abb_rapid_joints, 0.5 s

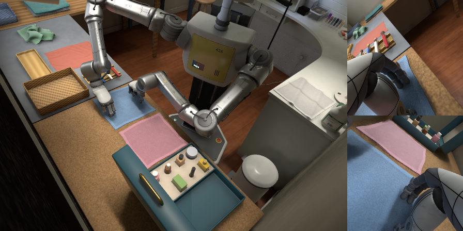R joints 90 92 -121 123 122 -19 -52, 475 -377 18, 1 0 -100, 42 91 0, 49, tips 13 18 134, 26 83 135, 7 83 135, -11 43 71. L joints 68 -1 -79 105 64 -60 0, 309 -300 18, 0 0 -100, 42 91 0, 49, tips 13 -18 134, 25 -83 135, 6 -83 135, -11 -44 71. Torso joints 641. Base. Camera 1119 235 1016, -61 -23 -76, -46 88 11
T_ROB_R: MoveAbsJ [90.2,92.2,-121.3,123.0,122.1,-19.5,-51.6], vmax, fine, tool0;
T_ROB_R: g_MoveTo 49.0;
T_ROB_R: Set_thumb [13.2,18.1,134.0];
T_ROB_R: Set_index [26.0,83.4,135.3];
T_ROB_R: Set_middle [6.8,83.2,135.1];
T_ROB_R: Set_ring [-10.6,43.4,70.9];
T_ROB_L: MoveAbsJ [67.7,-0.9,-78.5,104.6,64.5,-59.9,0.3], vmax, fine, tool0;
T_ROB_L: g_MoveTo 49.2;
T_ROB_L: Set_thumb [13.2,-17.6,134.0];
T_ROB_L: Set_index [25.3,-83.1,135.1];
T_ROB_L: Set_middle [6.1,-82.9,135.0];
T_ROB_L: Set_ring [-11.2,-43.9,71.0];
Set_torso [641.5];
Set_base [0.0,0.0,0.0];

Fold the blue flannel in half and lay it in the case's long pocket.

T_ROB_R: MoveAbsJ [90.1,92.2,-121.3,122.9,122.1,-19.5,-51.7], vmax, fine, tool0;
T_ROB_R: g_MoveTo 28.6;
T_ROB_R: Set_thumb [14.3,23.7,134.0];
T_ROB_R: Set_index [25.2,77.2,135.5];
T_ROB_R: Set_middle [6.9,77.0,135.1];
T_ROB_R: Set_ring [-10.7,43.4,71.0];
T_ROB_L: MoveAbsJ [67.7,-1.0,-78.6,104.5,64.6,-59.9,0.2], vmax, fine, tool0;
T_ROB_L: g_MoveTo 30.1;
T_ROB_L: Set_thumb [14.2,-22.6,134.0];
T_ROB_L: Set_index [25.3,-77.9,135.2];
T_ROB_L: Set_middle [6.8,-78.1,134.9];
T_ROB_L: Set_ring [-11.2,-43.9,71.1];
